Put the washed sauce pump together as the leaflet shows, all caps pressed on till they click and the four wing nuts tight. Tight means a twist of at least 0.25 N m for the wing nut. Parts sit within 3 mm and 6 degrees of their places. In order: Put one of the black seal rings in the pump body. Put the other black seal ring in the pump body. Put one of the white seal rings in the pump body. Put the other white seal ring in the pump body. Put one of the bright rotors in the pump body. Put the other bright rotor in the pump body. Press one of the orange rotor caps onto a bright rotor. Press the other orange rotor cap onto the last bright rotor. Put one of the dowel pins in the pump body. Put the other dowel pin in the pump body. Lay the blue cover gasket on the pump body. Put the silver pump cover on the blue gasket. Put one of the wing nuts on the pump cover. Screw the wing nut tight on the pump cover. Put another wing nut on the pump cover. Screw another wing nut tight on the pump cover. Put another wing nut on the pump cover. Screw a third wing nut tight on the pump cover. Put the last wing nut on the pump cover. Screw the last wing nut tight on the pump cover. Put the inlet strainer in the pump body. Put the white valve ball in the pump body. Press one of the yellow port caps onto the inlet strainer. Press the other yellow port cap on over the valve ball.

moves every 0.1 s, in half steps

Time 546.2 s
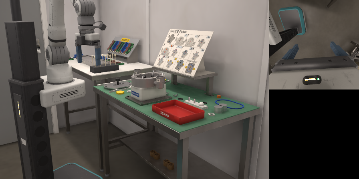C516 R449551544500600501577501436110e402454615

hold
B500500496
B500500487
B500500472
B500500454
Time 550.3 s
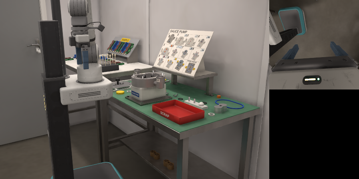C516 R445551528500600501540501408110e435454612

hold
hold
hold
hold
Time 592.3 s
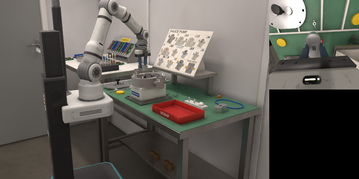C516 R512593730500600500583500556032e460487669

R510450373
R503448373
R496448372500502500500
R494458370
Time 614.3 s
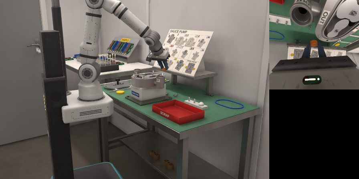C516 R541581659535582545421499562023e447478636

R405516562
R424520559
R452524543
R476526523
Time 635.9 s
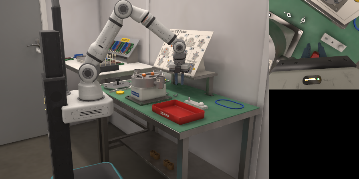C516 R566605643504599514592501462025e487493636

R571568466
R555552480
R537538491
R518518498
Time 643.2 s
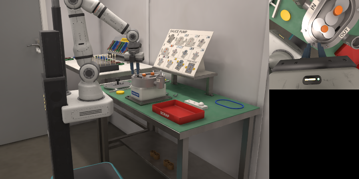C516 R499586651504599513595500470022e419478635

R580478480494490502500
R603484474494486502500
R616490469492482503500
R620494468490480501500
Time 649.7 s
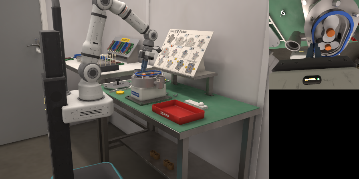C516 R510590675477596486553500415004e454480648

R501510502
hold
hold
R500502500
R500506500
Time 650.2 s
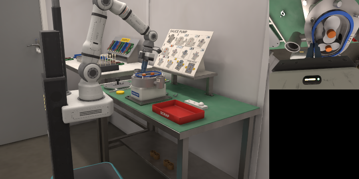C516 R510590675477596486553500415004e455481648

R500508500
R500508500
R500506500
R500504500500500500511
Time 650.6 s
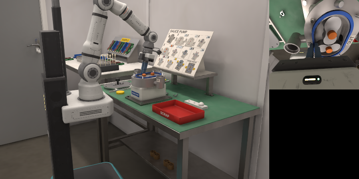C516 R510592675477596486553500415004e456481649

hold
hold
hold
hold
hold
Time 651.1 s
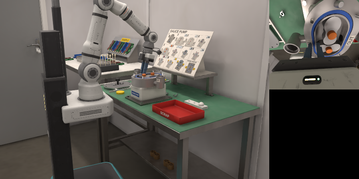C516 R510592675477596486553500415015e456481649

R498480501500500500534
R497460503
R488448515
R475450532
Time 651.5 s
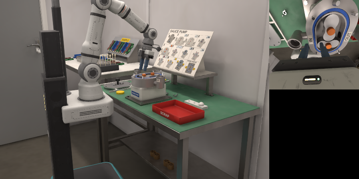C516 R509585676477596486553500415042e452480647

R456466560
R437484584
R427502598
R426514603502500499500
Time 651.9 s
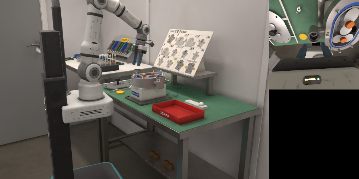C516 R497581692477596485553499415049e447479649

R429526604505500496500
R431536603509500490500
R437554597513500483500
R441568589517500477500
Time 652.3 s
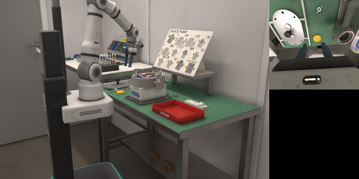C516 R483589713485598489553499415049e446480655

R440574587517502477500
R437572586514502480500
R439566586509500488500
R447558583
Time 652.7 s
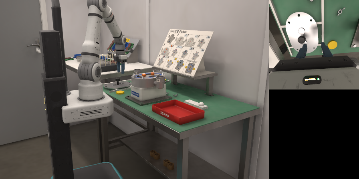C516 R470603731499600498553498415049e445483667

R462548567
R477538542
R490522519
hold
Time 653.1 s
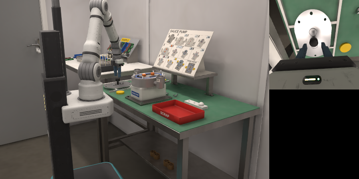C516 R465611740499600498553499415049e445487678

hold
R502500499502500499500
hold
hold
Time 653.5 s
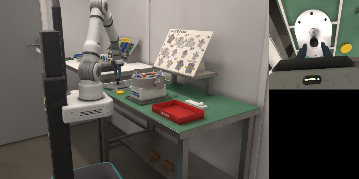C516 R465611740500600499553499415049e445487678

R501514502
R501530502
R500536500
R502530499
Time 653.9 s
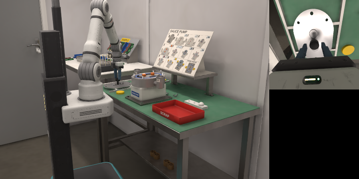C516 R465616741500600499553499415049e446489681

R502522499
R500516500500500500471
R500508500
hold
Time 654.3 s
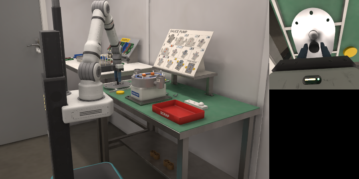C516 R465620741500600499553499415038e447490683

hold
hold
hold
R500496500
R502478495
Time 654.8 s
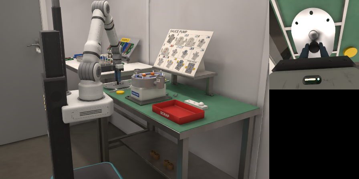C516 R465620741499600499553499415033e447490683

R509454488
R522418473
R536386457
R546376443
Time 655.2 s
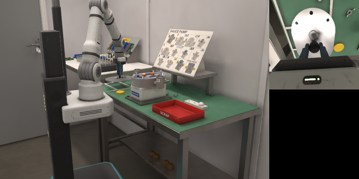C516 R471603734499600499553499415033e446485671

R551378439
R554386436
R559392432
R565408421
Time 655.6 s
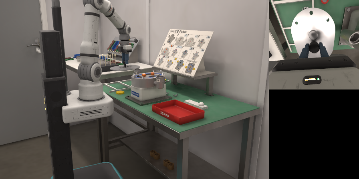C516 R482582720499600499553500415033e441479652

R570424411
R572448400
R573468389
R571484383
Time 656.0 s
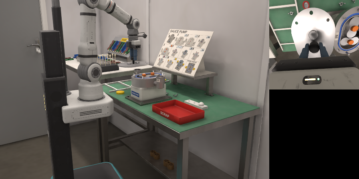C516 R497574699499600500553500415033e436478641

R570490381
R571492383
R570494386
R565496396
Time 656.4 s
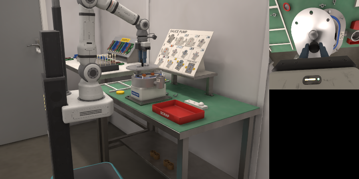C516 R512574675499600500553501415033e435477638

R556500412
R537506442
R520512472
R506506492
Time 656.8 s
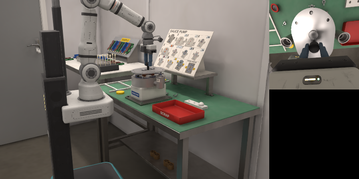C516 R518578664499600500553500415033e439478639

hold
hold
R500490500
hold
R500492500
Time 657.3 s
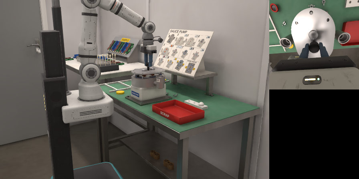C516 R519578664499600500553500415033e439478639

R500494500
R500496500
R500498500
R498500501
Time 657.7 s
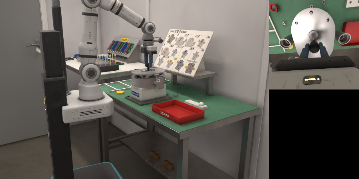C516 R519579664499600500553500415033e440478639

R497502499
R497502499
R499502498
R500502500
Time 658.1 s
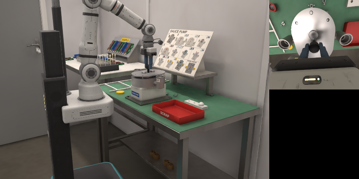C516 R519582664499600500553500415033e441478639

R500502500
R498502501
R497502499
R497502499
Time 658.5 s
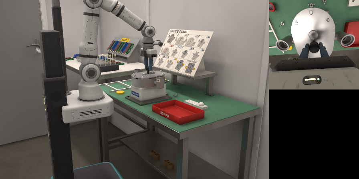C516 R519584664499600500553500415033e442478640

R500502500
R500500500
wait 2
R500492500
hold
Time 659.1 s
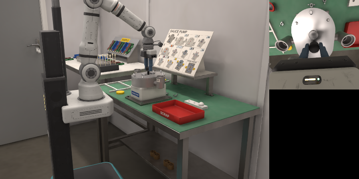C516 R519585664499600500553500415033e443478640

hold
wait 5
R500500500500500500511
hold
hold
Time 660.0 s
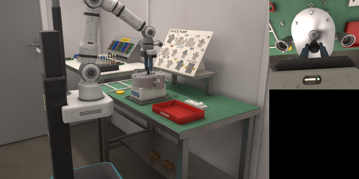C516 R519585664499600500553500415038e443478640

hold
R497500499
hold
hold
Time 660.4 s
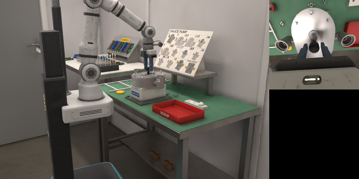C516 R518585664499600500553500415044e443478640

R500496500
R500484500
R499470504500500500487
R495466523500506500500
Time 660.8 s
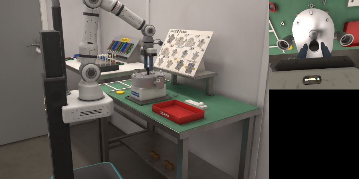C516 R519581665499600500553500415044e441478640

R492472548500512500500
R487484583500524500500
R479498618503536501500
R481516626502548499500
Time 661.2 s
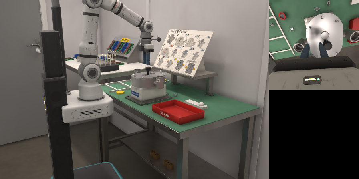C516 R516578680499600499538499408031e442478642

R483534625502554499500
R481556619502556499500
R481578602503556501500
R482602581503552501500
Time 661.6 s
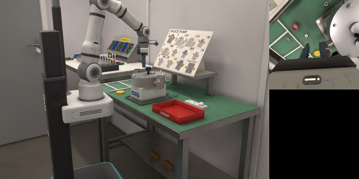C516 R512589704499600499499499400031e452481654

R484616561503544501500
R487624541502532499500
R492620526502518499500
R494596513
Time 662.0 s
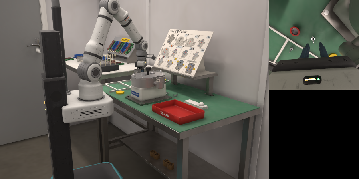C516 R509613714499600499476499403031e464488668

R498566505
R498532501
hold
hold
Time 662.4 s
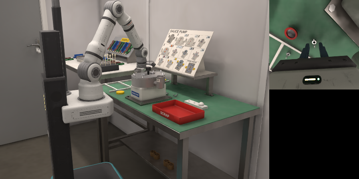C516 R509622715499600500475499403031e468491673

hold
hold
R502522499
R502540499
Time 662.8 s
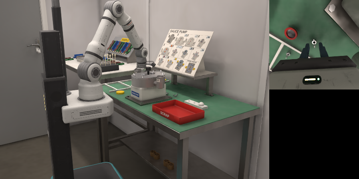C516 R509624715499600500475500403031e469492674

R502542499
R499528498500500500478
R499514498
R500506500
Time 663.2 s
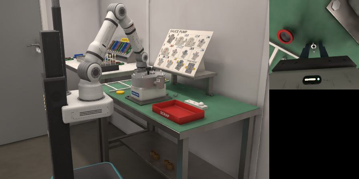C516 R509630715499600499475499403030e472495677

hold
hold
hold
R500496500
R504480501
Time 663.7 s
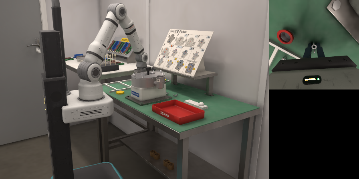C516 R509630715499600500475499403017e472495677

R511460500
R523432498500494500500
R531410493500486500500
R530394483500470500500
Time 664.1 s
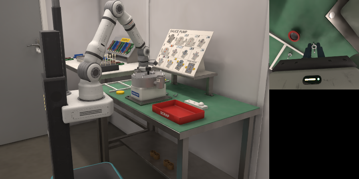C516 R513617714499600500480500402017e468490670

R523388468500456500500
R522392454498450501500
R526402437498452501500
R536418423498468501500
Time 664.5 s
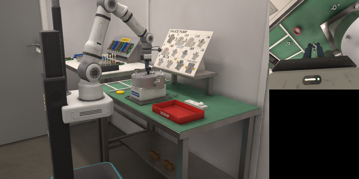C516 R519595705499600500513500401017e459483658

R541434413500484500500
R537456414
R531478425
R520500450497500499500
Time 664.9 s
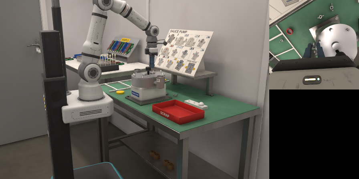C516 R526585688499600501520501402017e455481649

R510516473
R503514490
hold
R500500500
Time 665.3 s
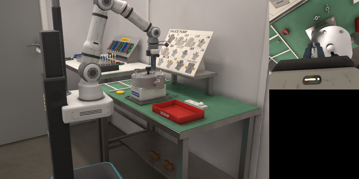C516 R528587685499600500521500402017e456481649

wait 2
R500502500
R500504500
R500506500
R500508500
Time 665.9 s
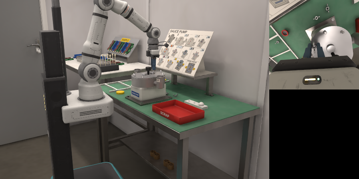C516 R528588685499600500521500402017e456481649

R500508500
R500508500
R500508500
R500506500
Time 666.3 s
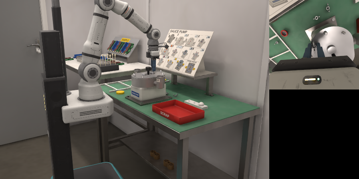C516 R528590685499600500521500402017e457481649

hold
hold
R500502500500500500520
hold
hold
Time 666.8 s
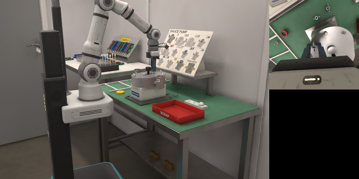C516 R528590685499600500521500402029e458481649

hold
hold
hold
R500492500500480500500
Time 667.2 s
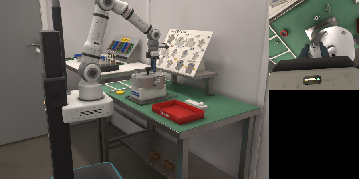C516 R528590685499600500522500402037e458481649

R500478500500444500500
R487476500500438500500
R463486503500464500500
R453498511
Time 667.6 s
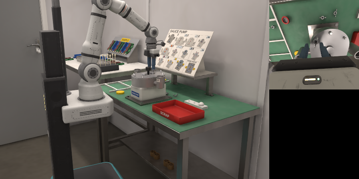C516 R523586685499600500552500415037e454480648

R462500524
R487500534
R509500542
R529500539
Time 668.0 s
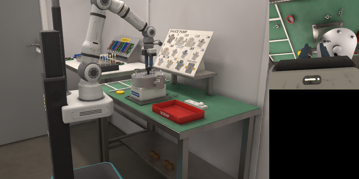C516 R521586692499600499552500415037e453480649

R545502524
R548502504
R538500480
R515500465
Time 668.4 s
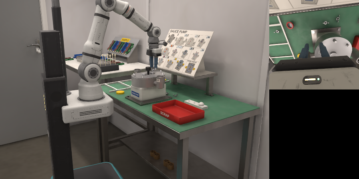C516 R529587692499600500552501414036e459482652

R493500458
R471500461
R454500474
R452500496
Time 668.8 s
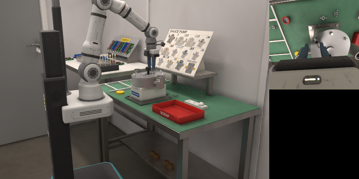C516 R523587686499600500552501415037e454480648

R462498518
R485500535
R507500544
R529500539
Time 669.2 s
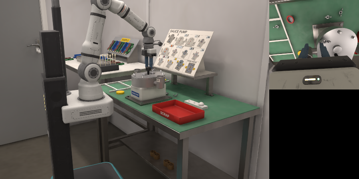C516 R521587692499600499552500414037e453480649

R546500522
R547500502
R536502481
R513500466
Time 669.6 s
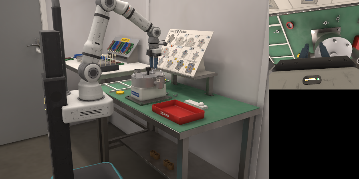C516 R529587692499600500552501414036e459482652

R493500458
R471500461
R454500474
R451500494
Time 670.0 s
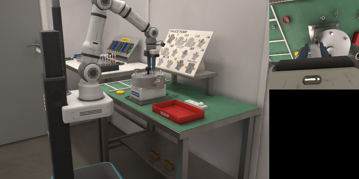C516 R523587686499600500552501415037e454480648

R464500517
R485500535
R507500544
R529500539
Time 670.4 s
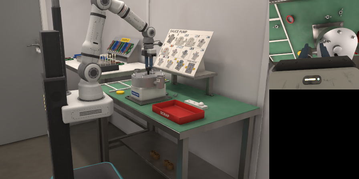C516 R521587692499600499552500414037e453480649

R545502524
R548500504
R538500482
R515500465
